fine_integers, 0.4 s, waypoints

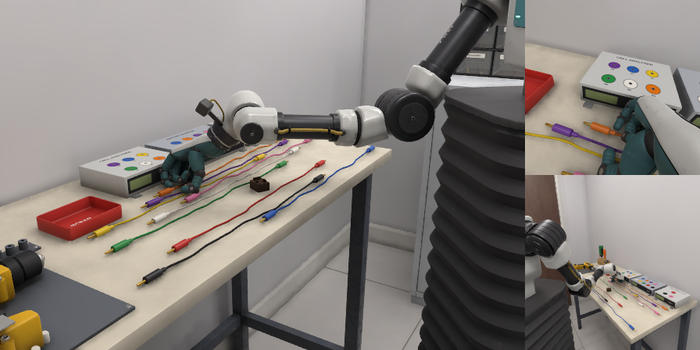R 663 -207 0, 33 34 -88, 72 -69 0, 17, tips 17 25 106, 17 69 108, 6 44 74, -10 40 66, -21 39 60. Base. Camera 599 807 390, -11 -94 -33, -99 12 -1
66319,-20749,-3,-26400,-11281,-6742,1659,1740,2492,10614,1695,6927,10773,612,4376,7408,-1001,4035,6592,-2141,3897,5961,0,0,0

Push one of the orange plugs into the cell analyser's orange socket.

66390,-20737,-427,-26472,-11074,-6767,1624,1729,2474,10615,1687,6922,10772,609,4410,7420,-1001,4006,6594,-2108,3861,5963,4,4,3
